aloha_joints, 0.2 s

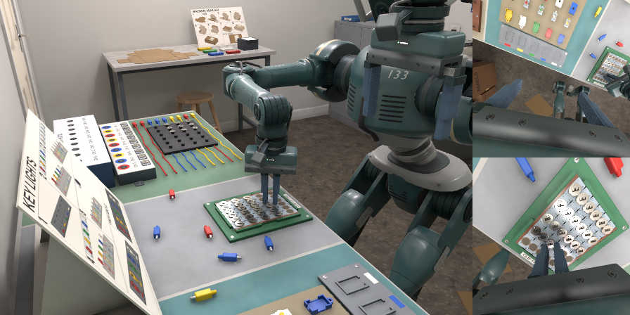R joints 91 11 -89 85 -89 92 26, 459 15 34, 1 -1 -100, 75 -66 1, 11. L joints 144 44 -122 76 -57 108 -154, 456 323 307, 0 0 -100, 0 -100 0, 110. Torso joints 252. Base. Camera 950 663 501, -48 -77 -41, -84 54 -3
[2.519, 0.766, -2.128, 1.318, -0.986, 1.887, -2.686, 1.00, 1.594, 0.183, -1.553, 1.483, -1.560, 1.603, 0.453, 0.10, 0.252, 0.000, 0.000, 0.000]

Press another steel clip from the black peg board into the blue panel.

[2.519, 0.766, -2.128, 1.318, -0.986, 1.887, -2.686, 1.00, 1.590, 0.184, -1.556, 1.484, -1.564, 1.599, 0.453, 0.10, 0.252, 0.000, 0.000, 0.000]
